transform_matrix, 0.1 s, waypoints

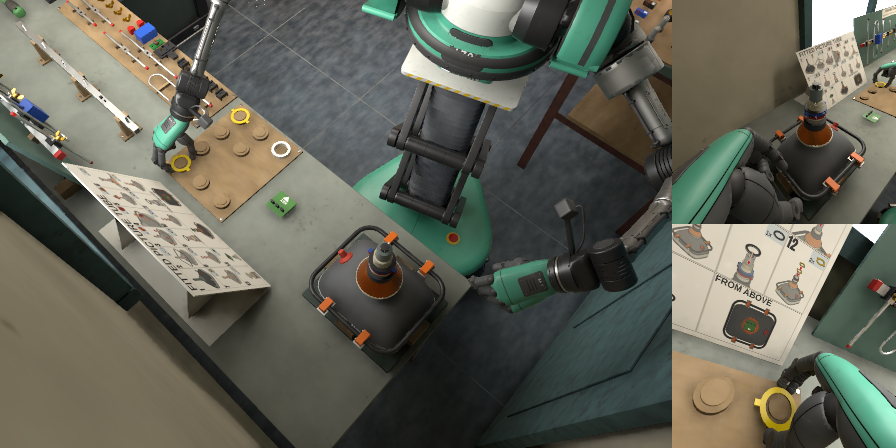R 432 -593 19, 8 10 -99, 84 -55 1, 49, tips 15 15 124, 24 78 125, 6 78 125, -10 40 66, -22 39 59. L 512 197 265, -30 -37 -88, -78 62 1, 21, tips 15 -21 125, 15 -72 125, 6 -43 74, -10 -40 66, -21 -39 60. Base. Camera 932 95 1152, -40 -19 -90, -42 91 0
right matrix: 0.542 0.836 0.079 0.432 0.830 -0.548 0.100 -0.593 0.127 0.012 -0.992 0.019; gripper: 0.049; thumb: 0.015 0.015 0.124; index: 0.024 0.078 0.125; middle: 0.006 0.078 0.125; ring: -0.010 0.040 0.066; little: -0.022 0.039 0.059
left matrix: -0.542 -0.784 -0.302 0.512 -0.692 0.620 -0.371 0.197 0.478 0.008 -0.878 0.265; gripper: 0.021; thumb: 0.015 -0.021 0.125; index: 0.015 -0.072 0.125; middle: 0.006 -0.043 0.074; ring: -0.010 -0.040 0.066; little: -0.021 -0.039 0.060
base: 0.000 0.000 0.000

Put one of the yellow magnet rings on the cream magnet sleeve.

right matrix: 0.531 0.844 0.075 0.431 0.837 -0.536 0.105 -0.592 0.128 0.007 -0.992 0.019; gripper: 0.042; thumb: 0.015 0.018 0.124; index: 0.023 0.076 0.125; middle: 0.006 0.076 0.125; little: -0.021 0.039 0.059
left matrix: -0.535 -0.791 -0.297 0.512 -0.699 0.612 -0.370 0.198 0.474 0.010 -0.880 0.265; gripper: 0.022; thumb: 0.014 -0.021 0.125; index: 0.015 -0.072 0.126; middle: 0.007 -0.044 0.073; ring: -0.010 -0.040 0.065; little: -0.021 -0.039 0.059
